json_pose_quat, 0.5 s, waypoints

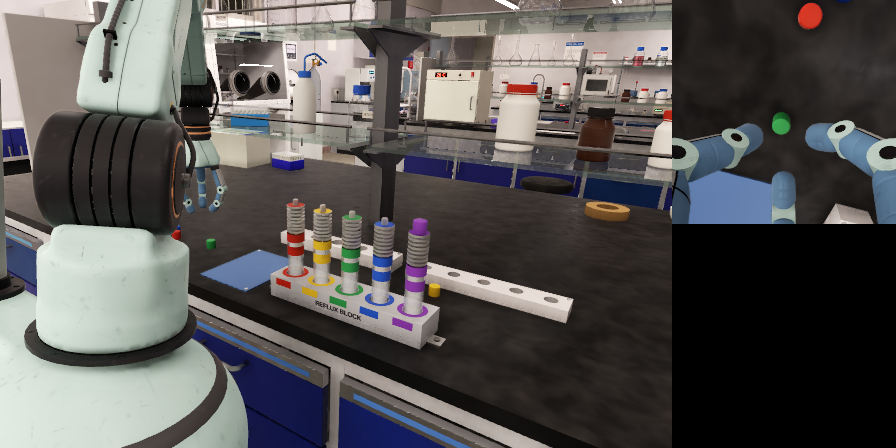R 371 365 920, 0 0 -100, 98 -21 0, 36, tips 0 -25 147, 23 13 147, -23 13 146. Base. Camera -284 -437 1205, 79 53 -31, 56 -83 2
{"arm": {"position": [0.371, 0.365, 0.920], "rotation": [0.000, 0.778, 0.629, -0.003], "gripper": 0.036, "thumb": [0.000, -0.025, 0.147], "index": [0.023, 0.013, 0.147], "middle": [-0.023, 0.013, 0.146]}, "base": [0.000, 0.000, 0.000]}

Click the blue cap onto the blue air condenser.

{"arm": {"position": [0.387, 0.497, 0.860], "rotation": [-0.003, 0.716, 0.699, 0.001], "gripper": 0.035, "middle": [-0.022, 0.013, 0.147]}}
